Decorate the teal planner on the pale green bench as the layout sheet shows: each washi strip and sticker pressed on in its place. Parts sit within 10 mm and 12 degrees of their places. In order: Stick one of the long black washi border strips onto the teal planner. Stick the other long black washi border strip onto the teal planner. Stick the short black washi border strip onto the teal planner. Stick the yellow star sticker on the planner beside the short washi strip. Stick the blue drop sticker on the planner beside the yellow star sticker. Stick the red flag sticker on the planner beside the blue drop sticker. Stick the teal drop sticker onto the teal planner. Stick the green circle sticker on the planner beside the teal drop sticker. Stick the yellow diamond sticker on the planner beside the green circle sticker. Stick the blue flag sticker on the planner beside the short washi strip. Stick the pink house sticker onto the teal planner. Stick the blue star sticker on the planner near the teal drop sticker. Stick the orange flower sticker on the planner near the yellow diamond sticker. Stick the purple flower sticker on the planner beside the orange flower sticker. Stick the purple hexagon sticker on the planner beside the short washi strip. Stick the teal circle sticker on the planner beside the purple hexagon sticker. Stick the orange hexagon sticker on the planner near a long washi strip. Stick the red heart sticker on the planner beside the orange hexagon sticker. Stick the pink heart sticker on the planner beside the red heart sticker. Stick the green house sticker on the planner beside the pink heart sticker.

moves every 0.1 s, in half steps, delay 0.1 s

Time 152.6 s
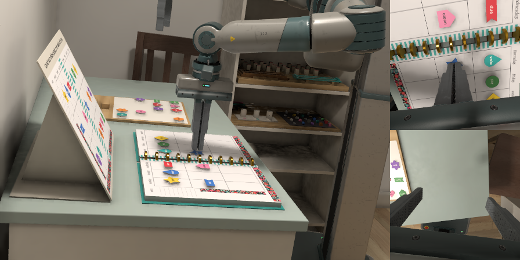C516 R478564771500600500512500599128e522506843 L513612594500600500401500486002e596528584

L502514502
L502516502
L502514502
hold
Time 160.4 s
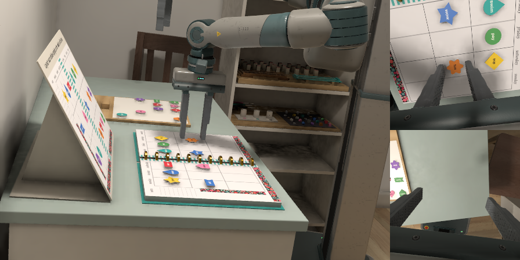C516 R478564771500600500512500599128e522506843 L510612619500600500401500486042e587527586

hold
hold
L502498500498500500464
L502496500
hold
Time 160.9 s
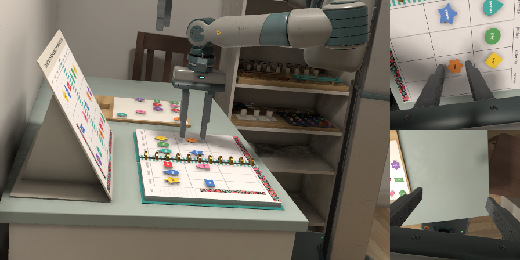C516 R478564771500600500512500599128e522506843 L510612619500600500401500486040e587527586

L502496502
L502498502
L502502502
L502510502
L502516502
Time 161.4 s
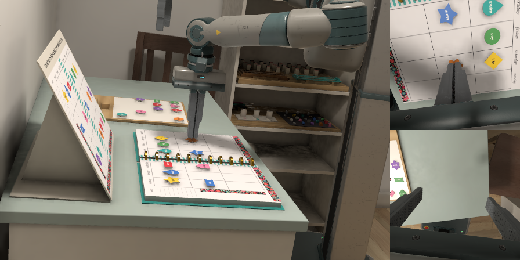C516 R478564771500600500512500599128e522506843 L510612619500600500401500486002e586527586

L502516502
L502510500
hold
hold
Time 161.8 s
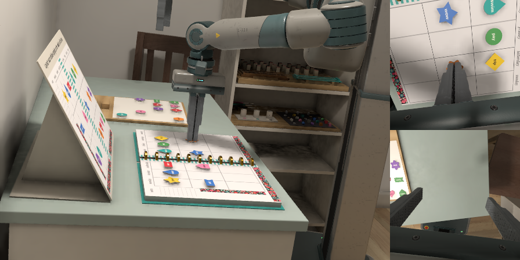C516 R478563771500600500512500599128e522506843 L510614619500600500401500486002e586527586

hold
L501486506
L496468516
L482456546500502502500
Re498500496 L471456577e438482515
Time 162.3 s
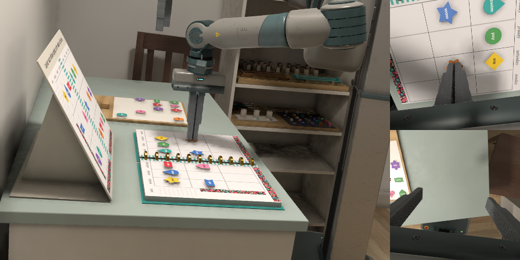C516 R478564771500600500512500599128e522506843 L509612619500600500401500486002e586527586

L457470604500502500500
L452482613500502500540
L449494619500502500540
L451498621500500500540
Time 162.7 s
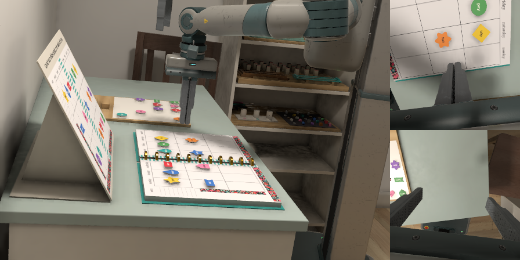C516 R478563771500600500512500599128e522506843 L503607634500600499401500487002e573524589

L451498621502500500512
L451498621
L449496621e389486569
L449496621500502500500e390486575
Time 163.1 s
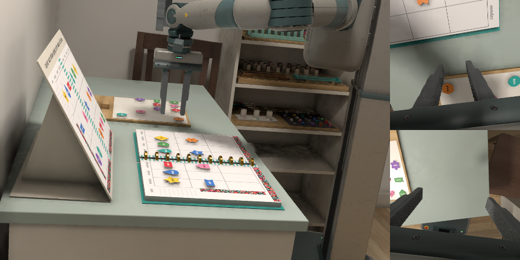C516 R478564771500600500512500599128e522506843 L494607655500600500401500487044e555522598

L451498619e393488582
L451498619e404494581
L451498619e407498587
L449496621502502502500e410498594
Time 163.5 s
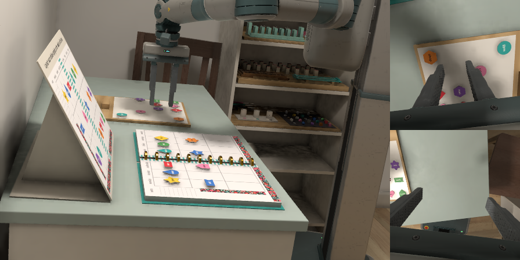C516 R478564771500600500512500599128e522506843 L485607675501600499401501488044e537519611

L449496621e416500597
L449498621e421498601
L451500619
L452504615
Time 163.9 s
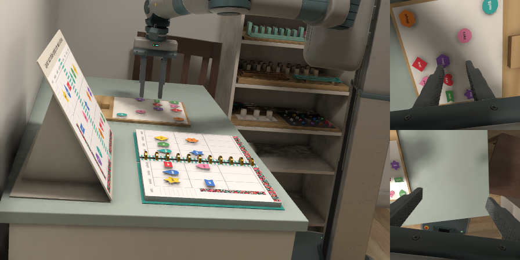C516 R478564771500600500512500599128e522506843 L476607696500600500401500489044e522519627

L462514594
L473526569
L485522539500502502500
hold
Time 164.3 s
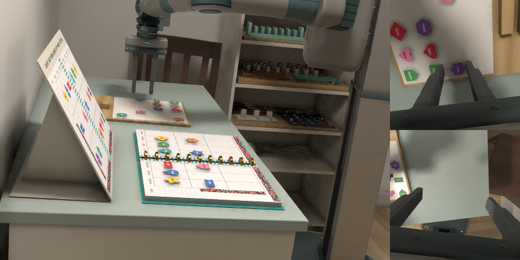C516 R478564771500600500512500599128e522506843 L468609713500600500401500489044e512521643

hold
hold
L502512500
L502524502
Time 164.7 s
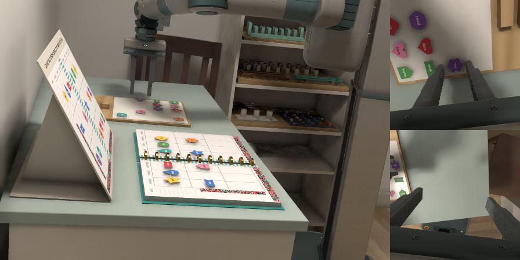C516 R478564771500600500512500599128e522506843 L467611715500600500401500490044e511522645

L502528502
L502520502
hold
hold
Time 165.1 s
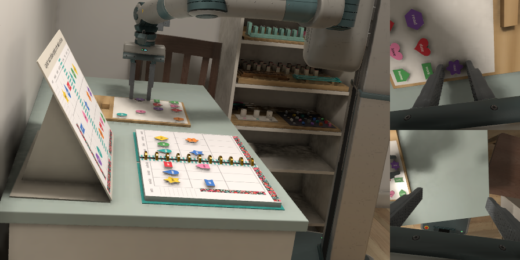C516 R478564771500600500512500599128e522506843 L467615715500600500401500490044e511524646

L502498500
L502498500500500500485
hold
hold
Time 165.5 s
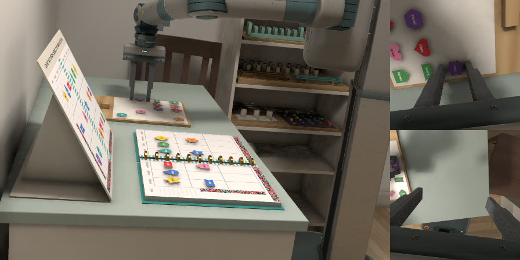C516 R478564771500600500512500599128e522506843 L467616715500600500401500490034e511525646

hold
L502494500
L504478497
L507458489
L523446460500498500500e521468460
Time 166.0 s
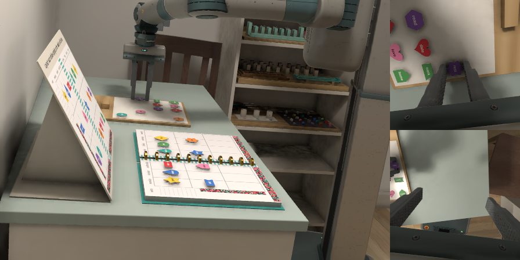C516 R478564771500600500512500599128e522506843 L467614715500600500401500490034e511524645

L539448428e539470430
L550464399e555476408
L558482386
L559494380
